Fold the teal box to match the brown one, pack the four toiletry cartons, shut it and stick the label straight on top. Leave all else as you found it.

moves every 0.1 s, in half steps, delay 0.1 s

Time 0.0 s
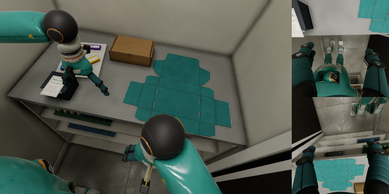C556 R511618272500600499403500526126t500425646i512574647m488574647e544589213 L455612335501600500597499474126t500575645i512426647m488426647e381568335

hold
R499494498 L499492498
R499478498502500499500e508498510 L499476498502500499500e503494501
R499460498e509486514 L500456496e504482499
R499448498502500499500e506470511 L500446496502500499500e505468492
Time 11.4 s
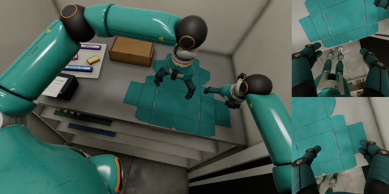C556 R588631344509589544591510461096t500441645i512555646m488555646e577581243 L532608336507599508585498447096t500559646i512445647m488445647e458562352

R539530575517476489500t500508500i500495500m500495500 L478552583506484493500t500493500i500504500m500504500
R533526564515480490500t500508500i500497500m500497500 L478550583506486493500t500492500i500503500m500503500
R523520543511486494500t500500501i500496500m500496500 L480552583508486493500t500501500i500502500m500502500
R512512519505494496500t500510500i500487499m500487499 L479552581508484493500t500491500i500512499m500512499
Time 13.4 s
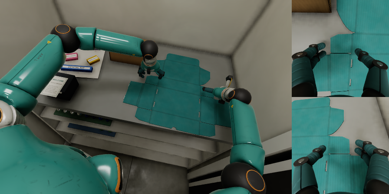C556 R597656368506573568598506484074t500454646i512545647m488545647e566604259 L519655389515595527597492475075t500546645i512455646m488455646e437587367

R498532501 L500532500
R502524499 L500524500
R500510500
L500508500
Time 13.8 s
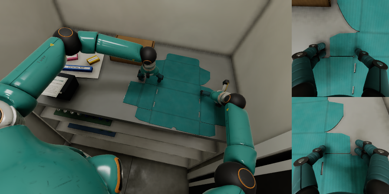C556 R597660368507573568599506484074t500454646i512545647m488545646e565606260 L519659389515595527596492475075t500546645i512455646m488455646e437589367

hold
hold
R494504483493504503500 L497506493500504500500
R487502466487510505500 L494506485499508498500m500499501
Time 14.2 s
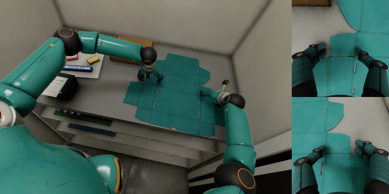C556 R597660368507573568598505484074t500454646i512545647m488546646e565606260 L519660389515595528596492475074t500546645i512455646m488455646e438589366

R484502459480514510500m500500501 L493504488499512498500
R484502459473516513500 L496504495497514499500
R485504461470516511500 L497506499497516499500m500498501
R483504461470516511500 L496506501499516498500
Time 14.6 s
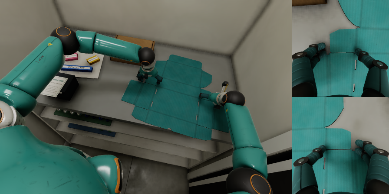C556 R594660360509584554596507473074t500454646i512545647m488546647e569601256 L519660387517595526594492465074t500546645i512455646m488456646e436588367

R483506461473518513500 L499506503499516498500
R482506460475518514500 L499506503499516498500
R482506458479518512500 L499506503499516498500m500497501
R480506458485518510500 L501506502499516498500
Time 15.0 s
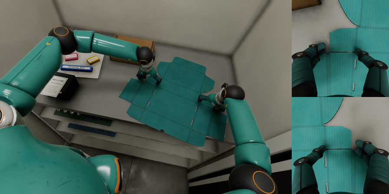C556 R590660351508593536591507460074t500454646i512545647m488546647e569597257 L518660386520595523589492454074t500546645i512455646m488456646e434589368

R479506457490516508500 L500506500499516498500
R477506455495516504500 L502506499499516498500m500497501
R477506455499518503500 L501506497499518498500
R475506456501518502500e524482457 L503506497499518498500
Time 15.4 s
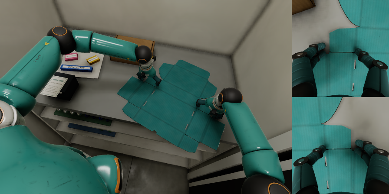C556 R585660342510595530586507449074t500454646i512545647m488545647e573594251 L519659386523595521583492444075t500546645i512455646m488454647e432589368

R474506454499516503500 L503506497499516498500m500499501
R475506456499516503500 L503506497499516498500
R480506465499514503500 L503506497499514498500m500501501
R486506473499510503500 L503506497497510499500m500502501
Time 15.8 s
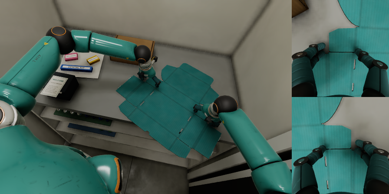C556 R580660333513595529579508439074t500454646i512545647m488545647e577590243 L519659385525595518576493435076t500546645i512455646m488451647e431589368

R492506484499506503500m500501500 L502508499497506499500m500503501
L502508499m500504500
Lm500505500
hold
R499500498t500496500i500504500m500506500 L501500497499500496500t500496497i500504496
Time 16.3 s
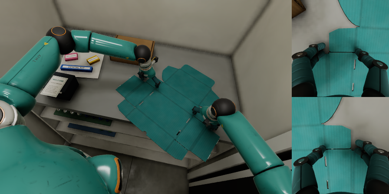C556 R579660330514595528577508437074t500454646i512545647m488545647e578590240 L519659385525595517573493433076t500546645i512455646m488451647e431589368

R495466504497500503500t500490500i500510500m500513500 L503466490496492495500t500491492i500512486m500512491
R483432511493502505500m500515499 L501432480495482493500t500488487i500513485m500512490
R450440519488502507500m500508500 L491438454493466488500t500488487i500511488m500512485
R416480521478500510500m500501500 L479474427490450485500t500492491i500503495m500510490
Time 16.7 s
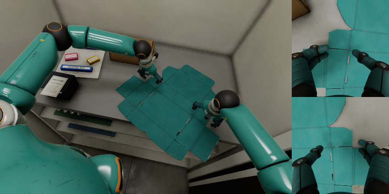C556 R576651332512596525576507436093t500445646i512554647m488557646e578586242 L520650381528594518579488440053t500536636i512468634m488464639e430585368

R402500524473500513500m500498500 L475494418488444485500t500495496i500503499m500503494
R407504525475502512500 L478496419487444483500i500502500m500503498
R413522525478502510500 L476498415487442483500t500502504i500504499m500500499e494494500
R427538521482500509500 L475498413487442483500t500499504i500508498m500507498
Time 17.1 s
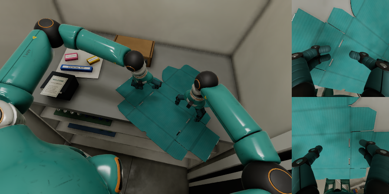C556 R555651336503600506576501435094t500444646i512555647m488556646e569584257 L514648363531592522594473479041t500529629i512471631m488470631e424583369

R457540512 L476496415487442483500t500501500i500501500m500502500
R487534505 L478496414487442483500t500499497i500498500
R502526499 L479498416488442485500i500496501
R502520499 L478498414487442483500
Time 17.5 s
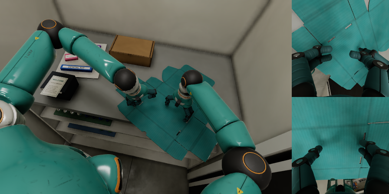C556 R547658338501600500576500435094t500444646i512555647m488556646e563589265 L509646344532590528589461523039t500530630i512474630m488473630e427584369

L478498414489442483500e557514487
L481502417490444485500e570518482
L498522428491458488500e572530477
L511542440493472492500
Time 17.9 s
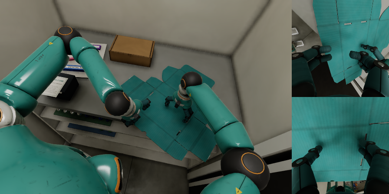C556 R547660338501600500576500435094t500444646i512555647m488556646e562590265 L505647325531589533567455559040t500529629i512472631m488473631e439587366

L512534463496484495500
R500502500 L506520483497492499500
hold
L499502498
